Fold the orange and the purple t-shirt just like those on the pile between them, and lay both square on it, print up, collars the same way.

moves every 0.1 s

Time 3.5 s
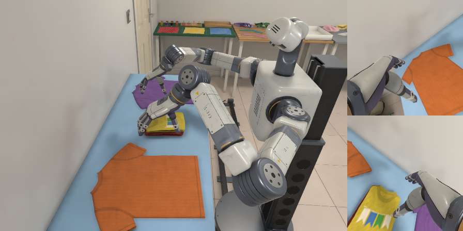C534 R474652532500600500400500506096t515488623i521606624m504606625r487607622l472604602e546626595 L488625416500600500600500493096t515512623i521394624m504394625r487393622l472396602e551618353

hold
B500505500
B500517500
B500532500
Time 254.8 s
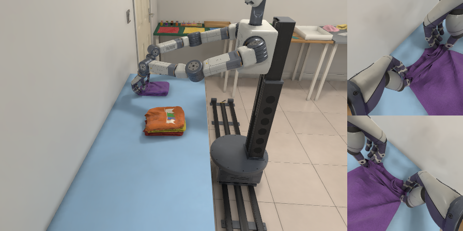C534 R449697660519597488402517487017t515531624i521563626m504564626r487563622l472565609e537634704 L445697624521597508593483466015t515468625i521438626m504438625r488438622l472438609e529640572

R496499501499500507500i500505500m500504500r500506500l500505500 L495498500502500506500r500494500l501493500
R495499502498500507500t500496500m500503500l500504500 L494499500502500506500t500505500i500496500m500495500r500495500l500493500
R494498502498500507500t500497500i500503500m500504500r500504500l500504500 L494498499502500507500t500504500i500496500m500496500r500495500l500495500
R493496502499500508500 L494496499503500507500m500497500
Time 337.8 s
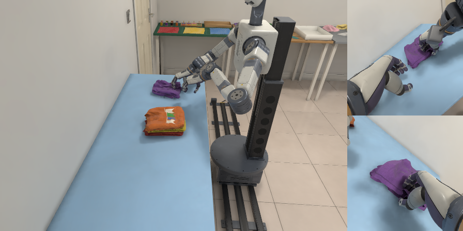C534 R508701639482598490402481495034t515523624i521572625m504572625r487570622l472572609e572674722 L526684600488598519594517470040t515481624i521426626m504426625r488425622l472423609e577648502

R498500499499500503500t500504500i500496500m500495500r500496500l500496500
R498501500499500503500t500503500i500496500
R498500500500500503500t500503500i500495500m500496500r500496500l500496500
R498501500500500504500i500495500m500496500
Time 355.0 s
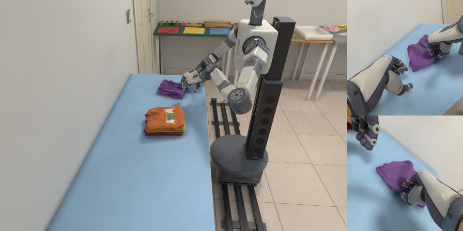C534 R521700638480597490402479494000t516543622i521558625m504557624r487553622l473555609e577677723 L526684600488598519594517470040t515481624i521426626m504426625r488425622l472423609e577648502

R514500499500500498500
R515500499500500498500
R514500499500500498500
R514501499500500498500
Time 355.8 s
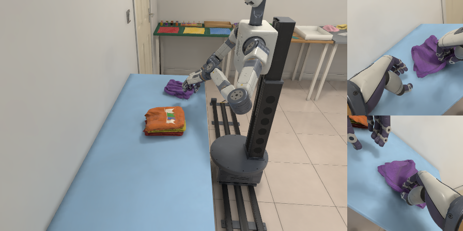C534 R533700637485598490401485494000t516543622i521558625m504557624r487553622l473555609e581680722 L526684600488598519594517470040t515481624i521426626m504426625r488425622l472423609e577648502

R511500499
R508500499500500499500e500500500
R506500500
R505500500
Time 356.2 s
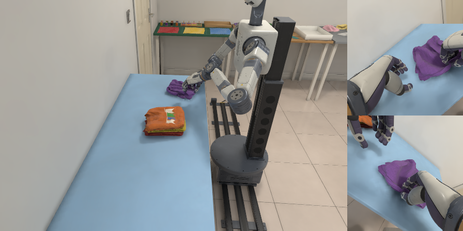C534 R537700637487599490401486494000t516543622i521558625m504557624r487553622l473555609e582680722 L526684600488598519594517470040t515481624i521426626m504426625r488425622l472423609e577648502

R504501500500500499500t500503499i500495499m500499500r500502500l499502500
R503500499t499493501i500502500m500504501r500508500l500506500
R502499500t499487502i500506500m500507501r500507499l499510500
R503499500t499488502r500508500l500509500
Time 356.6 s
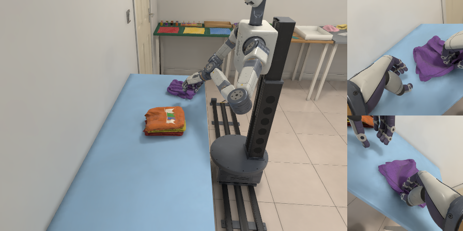C534 R538700637487599490401487494008t515537623i521560625m504560625r487559622l472561609e582681722 L526684600488598519594517470040t515481624i521426626m504426625r488425622l472423609e577648502

R504498500t500489501i500508500m500508500r500509500l501508500
R504497500m500505500l500506500
R503494501t500493500i500506500m500506500r500507500l500507500
R502491502t500495500i500505500m500505500r500505500l500506500
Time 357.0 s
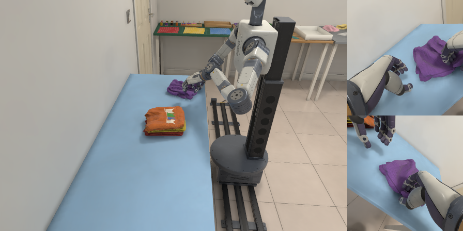C534 R540698637487599490401487494028t515526624i521568625m504568625r487569622l472571609e582681722 L526684600488598519594517470040t515481624i521426626m504426625r488425622l472423609e577648502

R501486505t500495500i500505500m500505500r500505500l500505500
R499483508t500496500i500504500m500504500r500504500l500504500
R497480513t500497500
R496480516
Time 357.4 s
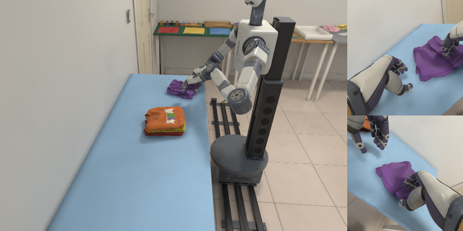C534 R540692640487599490401487494038t515520624i521573625m504574625r487574622l472576609e581679723 L526684600488598519594517470040t515481624i521426626m504426625r488425622l472423609e577648502

R497482516e495489513
R498487514
R499493509
hold
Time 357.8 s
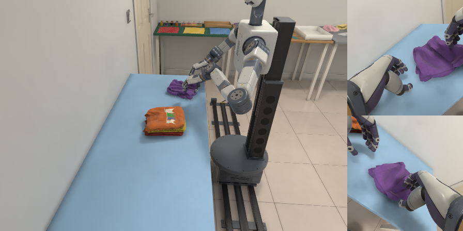C534 R539686646487599490401487494039t515520624i521574625m504574625r487575622l472577609e580676728 L526683600488598519594517470040t515481624i521426626m504426625r488425622l472423609e577648502

R500499500
hold
hold
R500501502 L501501502499501500500
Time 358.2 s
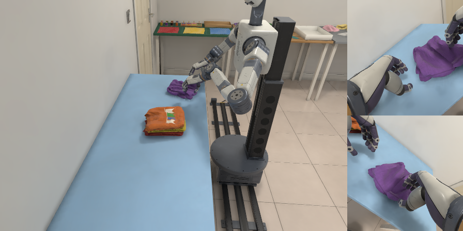C534 R539686646487599490401487494039t515520624i521574625m504574625r487575622l472577609e580676728 L526684600488598519594517470040t515481624i521426626m504426625r488425622l472423609e577648502

R499502504 L501503504499501499500t500499500i500501500l500501500
R499503507499500500500 L501505507499502498500
R499504509498500499500t500502500l500499500 L501506508500502497500r500501500
R499506511t500501500 L502508510499503497500m500501500e491505507
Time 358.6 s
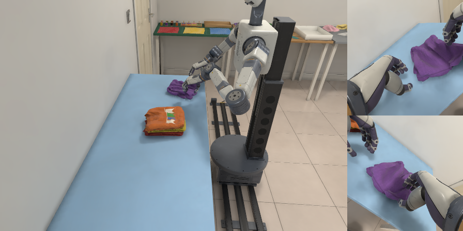C534 R538687648488599489401487495039t515520624i521574625m504574625r487575622l472577609e582674731 L527685602491598518594515468039t515480624i521427625m504426625r488425622l472424609e575650504

R498506512498501499500r500499500 L502509511499503497500t500499500i500501500e490506509
R498507512i500499500m500499500 L502510511499502497500e491507509
R498507511498501499500i500501500m501500500 L502510510499502497500l500501500e494508509
R499508509t501505499i500498500m500499500 L502510509499502498500
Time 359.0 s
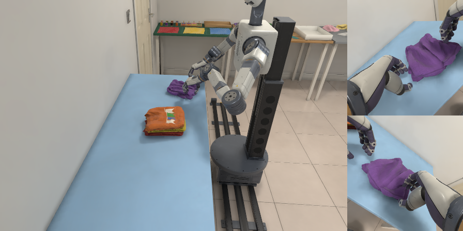C534 R538690653489599487401488496038t515521624i521573625m504573625r487574622l472576609e587672738 L528689606496599516593510465037t515479624i521427625m504427625r488426622l472424609e571653508

R499508507499500500500t501500500i500499500 L501511507499501498500
R500509505t500499500 L501510506500501499500
R500508503t500499500i500501500l500499500 L500510505m500501500r500501500
R500509502t500499500i500500501 L500510504500500500500
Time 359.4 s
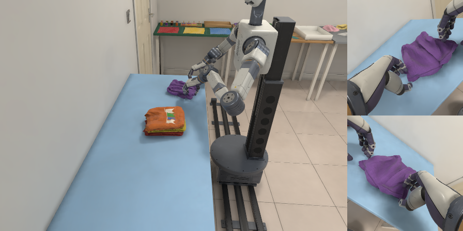C534 R538693655489598486401488496036t515521624i521573625m504573625r487574622l472576609e591670741 L528693609497599516593508463037t515479624i521427625m504427625r488426622l472424609e571656510

R500509502 L500511503
R500510502i500499500 L501511503
R500510501 L500510502
R500510501 L500509502
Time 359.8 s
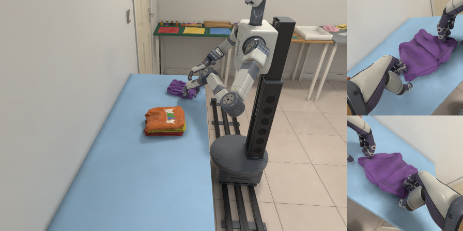C534 R538697656489598486401488496036t515521624i521572625m504573625r487574622l472575609e593671742 L528698610498599516593508463037t515479624i521427625m504428625r488427622l472424609e571658512

R500508501i500499500r500497500l500497500 L500508502l500501500
R500507500i499500500r500499500l500500499 L500507501
R500506500l500501500 L500505500
R500505500i500501500 L500504500
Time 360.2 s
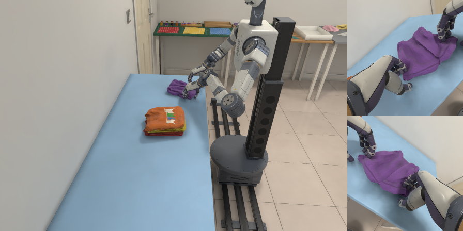C534 R538700656489598486401488496036t515521624i520572625m504573625r487572622l472574609e594671742 L528701610497599516593508463037t515479624i521428625m504428625r488427622l472425609e572659512

R500504500 L500503500
hold
hold
Rm501499500
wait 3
R499501500r500497500l500496500 L499501501i500501500r500503500l500503500
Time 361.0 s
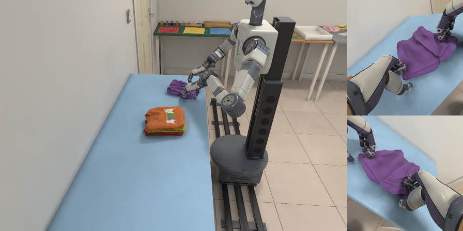C534 R538701656489598486401488496036t515521624i521572625m505572625r487573622l472575609e595671742 L529701610497599516593508463037t515479624i521428625m504428625r488427622l472425609e572660512

R498501500t500504500i500498500r500495500l500494500 L497501501500500501500t500495500i500503500m500501500r500506500l500506500
R497501500499500501500i500496500m499496500r500497500l500497500 L496501501i500504500m500504500r500503500l500503500
R497501500t500502500i500498500m499499500r500497500l500497500 L497501501501500501500i500502500m500501500r500504500l500504500
R497501500500500502500t500506499i500496499m500498500r500497500l500497500 L497501501501500501500t500492498i500504499m500503499r500504500l500504500
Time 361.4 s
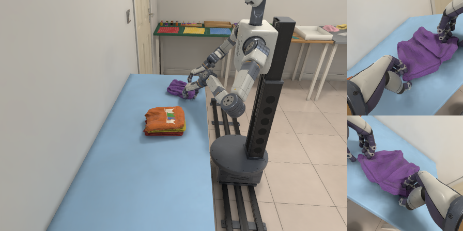C534 R537701656488598485401487496030t515524624i521569625m504570625r487568622l472570609e595671742 L527701611496599516592510463029t515475624i521432625m504430625r488432622l472430610e572660512

Rt500503500i500496500m500496500r500497500 Lt500491498i500505499m500503499r500505500l500504500
R498501500500500502500 L498501500500500502500t501489497i500506499m500504499
R498500500500500502500t500501501i500497501m500496501r500497500l501497500 L498500501t501491498i500505499m500503500l501502500
R498501500500500502500t500503500i500497500m500496500 L498500501501500502500i500504499m500503500r500502500l500502500
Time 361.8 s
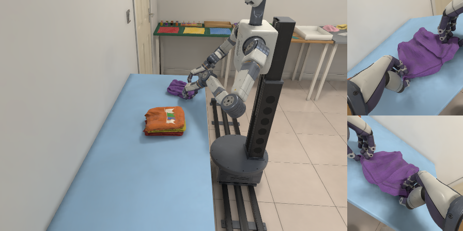C534 R536701656485598485401484496023t515527624i521565625m504566625r487565622l472567609e596671742 L527702611494598517592512463013t516464622i521438624m504434624r488436622l472434610e573660512

R498501500500500503500i500496500m500495500r500496500l500496500e499499501 L498500501501500502500t500496499i500504499m500503500r500502500l500503500
R498501500500500503500t499504500 L498501500501500502500t500497500m500503500r500503500
R498500500500500504500i500495500m500495500r500495500l500494500 L498500501501500503500t500497500i500503500l500502500
R498501500500500504500t500504500i500495500m500495500r500495500l500494500 L498500501501500503500t500497500i500503500m500502500r500502500l500502500
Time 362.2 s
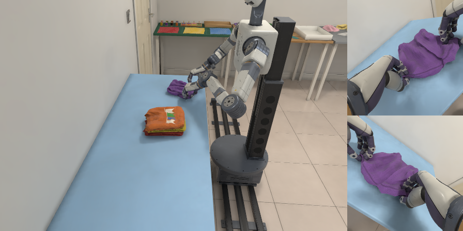C534 R535701656480597485402480496015t515531624i521560625m504561625r487560622l472562610e596671743 L526702612491598518592516464005t516460621i521441623m504438624r488439622l472437610e574661512

R499501500500500504500t500504500i500495500m500495500r500495500l500494500 L498500501501500503500t500497499i500503500m500503500r500503500l500503500
R499501500499500504500t500505500i500495500m500494500r500494500l500494500 L498500500501500503500t500496499i500503500
R499501500499500503500t500505500i500494500m500494500r500494500l500494500 L499501500501500503500i500503500m500503500r500503500l500503500
Rt500506500i500493500m500494500r500494500l501494500 Lt500496499i500504499
